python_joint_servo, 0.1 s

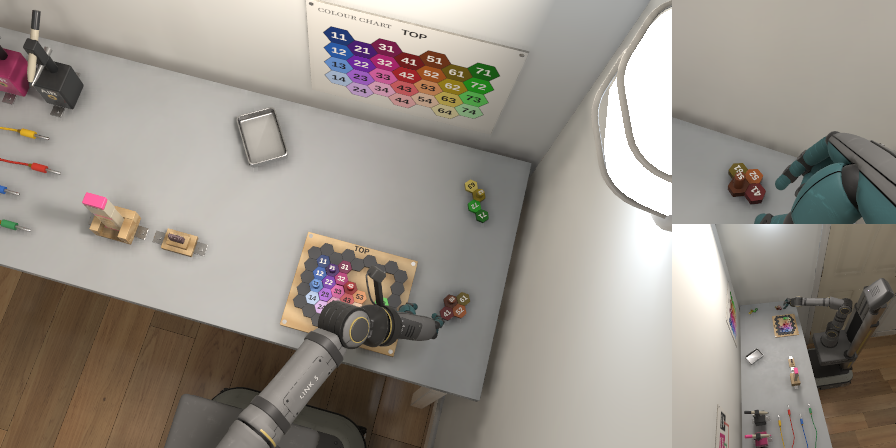R joints 26 -13 3 114 -40 50 107, 409 -229 873, 49 -9 -87, -18 -98 0, 16, tips 13 20 104, 13 59 106, 5 37 62. Torso joints 274. Base. Camera 133 -147 2144, 29 8 -95, 26 -96 0
arm.servo_j([0.452, -0.228, 0.061, 1.997, -0.705, 0.871, 1.867])
arm.gripper.move(0.016)
arm.move_thumb(0.013, 0.020, 0.104)
arm.move_index(0.013, 0.059, 0.106)
arm.move_middle(0.005, 0.037, 0.062)
torso.move(0.274)
base.move(0.000, 0.000, 0.000)

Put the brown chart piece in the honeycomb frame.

arm.servo_j([0.432, -0.161, -0.148, 1.942, -0.466, 0.637, 1.378])
arm.move_thumb(0.013, 0.019, 0.104)
arm.move_index(0.013, 0.059, 0.105)
